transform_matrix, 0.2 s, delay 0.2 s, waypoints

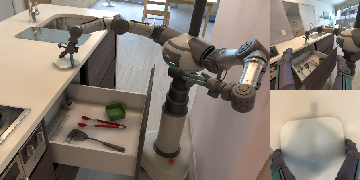R 502 -370 376, 40 2 -91, 8 -100 2, 83, tips 0 -67 84, 8 59 90, -8 61 89. L 311 293 584, 1 -100 -7, -97 1 -22, 83, tips 0 50 96, 8 -49 97, -8 -49 97. Camera 879 684 944, -53 -65 -55, -80 59 7
right matrix: 0.911 0.079 0.405 0.502 0.079 -0.997 0.016 -0.370 0.405 0.017 -0.914 0.376; gripper: 0.083; thumb: 0.000 -0.067 0.084; index: 0.008 0.059 0.090; middle: -0.008 0.061 0.089
left matrix: -0.223 -0.975 0.005 0.311 -0.069 0.010 -0.998 0.293 0.972 -0.223 -0.070 0.584; gripper: 0.083; thumb: 0.000 0.050 0.096; index: 0.008 -0.049 0.097; middle: -0.008 -0.049 0.097

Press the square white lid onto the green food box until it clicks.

right matrix: 0.910 0.079 0.406 0.502 0.079 -0.997 0.017 -0.370 0.406 0.017 -0.914 0.390; thumb: 0.000 -0.063 0.087; index: 0.008 0.055 0.093; middle: -0.008 0.057 0.092
left matrix: -0.223 -0.975 0.005 0.310 -0.069 0.010 -0.998 0.293 0.972 -0.223 -0.070 0.584
